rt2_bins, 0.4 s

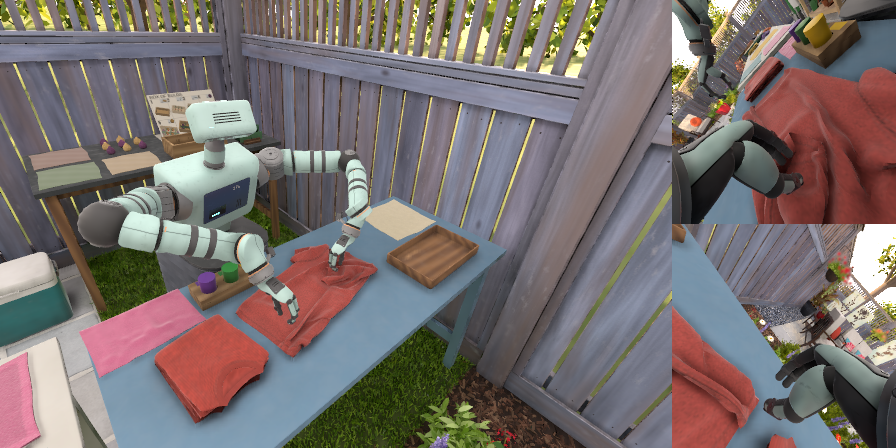R 593 -182 118, 9 0 -100, 100 4 9, 26, tips 13 20 104, 18 58 105, 3 59 105. L 526 137 48, 1 0 -100, -3 100 0, 22, tips 13 -22 104, 18 -57 105, 3 -56 105. Base. Camera 1033 -602 775, -49 69 -53, 80 60 4

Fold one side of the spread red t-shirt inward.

0 128 128 128 128 128 128 173 128 128 128 128 128 128 128 128 128 128 128 123 128 128 128 187 128 128 128 128 128 128 128 128 128 128 128 128
